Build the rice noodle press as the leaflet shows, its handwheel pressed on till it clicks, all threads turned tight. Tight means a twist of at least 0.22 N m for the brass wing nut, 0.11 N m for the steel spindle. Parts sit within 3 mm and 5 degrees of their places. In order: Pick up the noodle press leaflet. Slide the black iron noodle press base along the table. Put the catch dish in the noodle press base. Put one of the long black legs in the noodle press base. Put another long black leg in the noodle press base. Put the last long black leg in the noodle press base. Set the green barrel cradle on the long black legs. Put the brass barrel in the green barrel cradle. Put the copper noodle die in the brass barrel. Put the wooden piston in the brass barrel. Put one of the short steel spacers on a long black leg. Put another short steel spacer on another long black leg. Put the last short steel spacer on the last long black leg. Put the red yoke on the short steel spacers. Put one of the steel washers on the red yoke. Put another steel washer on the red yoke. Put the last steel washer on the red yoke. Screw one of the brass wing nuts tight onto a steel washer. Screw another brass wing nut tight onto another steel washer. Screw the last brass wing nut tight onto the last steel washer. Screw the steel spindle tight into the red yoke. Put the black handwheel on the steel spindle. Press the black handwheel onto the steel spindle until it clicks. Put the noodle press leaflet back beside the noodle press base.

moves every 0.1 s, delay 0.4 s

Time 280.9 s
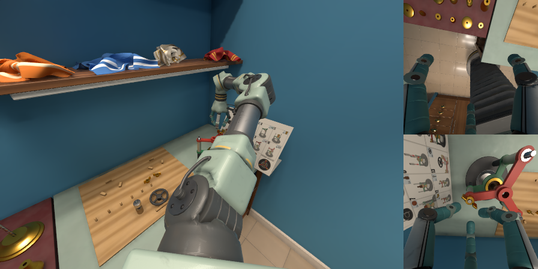C532 R523594425501600500404501471037t500471647i515517644m476514647e542529357 L393577245500600500511500599142t500582647i571459647m429459647e403525175 E416532

R427529479500489500500e474516520
R427536488500488501500e465524526
R427540491500487501500e459530528
R428541488500487501500e456534527
R430541481500486500500
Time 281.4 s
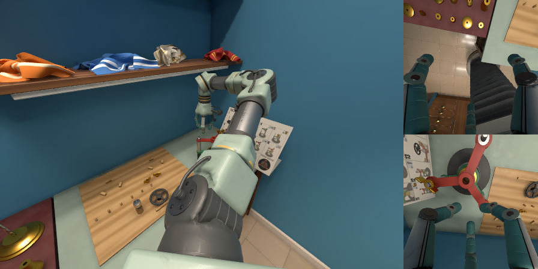C532 R500595413501600500407501463040t500471647i524514647m476514647e542526356 L393577245500600500511500599142t500582647i571459647m429459647e403525176 E416532

R432540473500486500500
R435541467500486500500
R438542464500487501500
R442544462500488501500
R448544463500489501500
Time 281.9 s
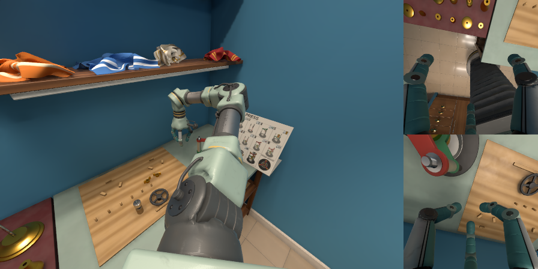C532 R469612408501600500416500445040t500471647i524514647m476514647e527537366 L393577245500600500511500599142t500582647i571459647m429459647e403525175 E416532

R458542467501492501500
R468538473501495501500
R480531482
R489524489500499500500
R497514495
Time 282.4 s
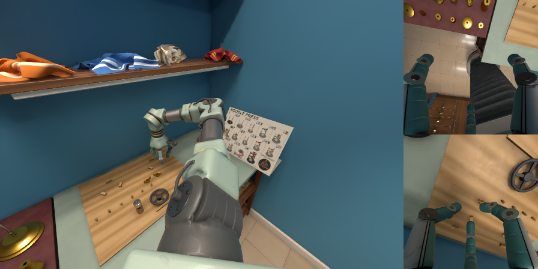C532 R444631393500600500427500431040t500471647i524514647m476514647e510552371 L393577245500600500511500599142t500582647i571459647m429459647e403525175 E416532

hold
hold
R501498499
hold
R501500499
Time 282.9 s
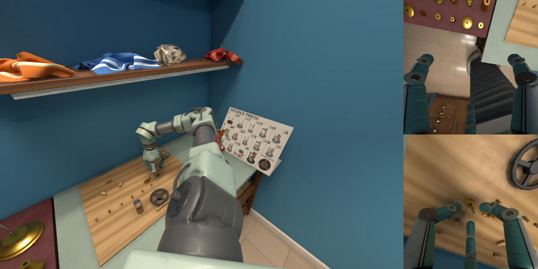C532 R436643387500600500430500429040t500471647i524514647m476514647e502561372 L393577245500600500511500599142t500582647i571459647m429459647e403525175 E416532

R501510500
R501520500
R501525499
R501522499
R501513499
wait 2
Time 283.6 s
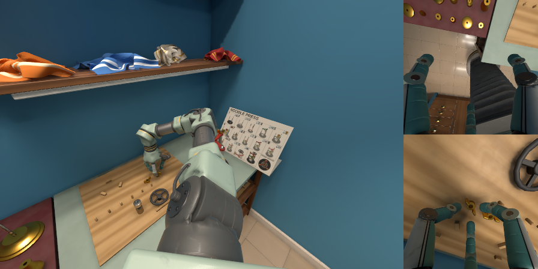C532 R436645387500600500430500429040t500471647i524514647m476514647e501562372 L393577245500600500511500599142t500582647i571459647m429459647e403525175 E416532

Rt500506500i495497500m505497500
Rt500513500i489494500m511494500
Rt500505498i494497498m505497498
R501499499t500503499i497498499m503498499
Rt500502499i498499499m502499499
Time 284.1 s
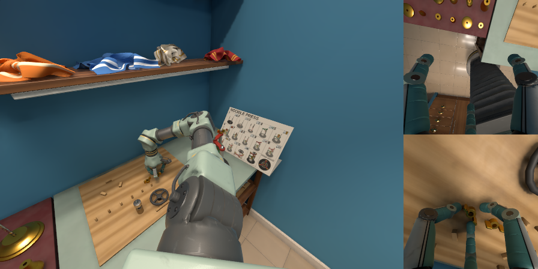C532 R436652387500600500430500429040t500471647i524514647m476514647e500565372 L393577245500600500511500599142t500582647i571459647m429459647e403525175 E416532

Rt500507498i492495497m508496497
Rt500502501i498499501m502499501
Rt500499501i501500501m499501501
Rt500503498i495497497m504498498
Rt500508496i489493494m510495495
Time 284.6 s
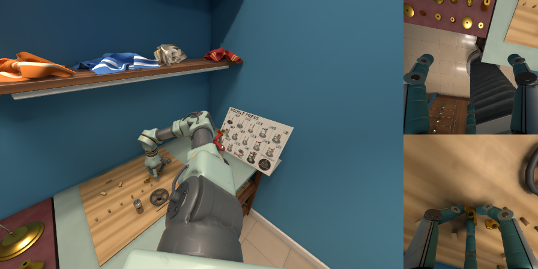C532 R436652387500600500430500429022t500481646i516510646m483510646e500565372 L393577245500600500511500599142t500582647i571459647m429459647e403525175 E416532

R501497499t500510495i486492492m513493493
R501493499m511494494
R501488499
R501482499
R501480499
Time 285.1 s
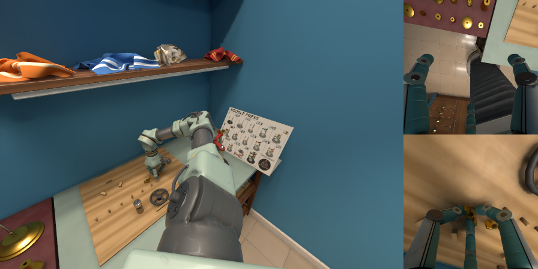C532 R436652387500600500430500429017t500483645i515509646m486507645e500565372 L393577245500600500511500599142t500582647i571459647m429459647e403525175 E416532

R501484499i488492493
hold
hold
hold
R512491499
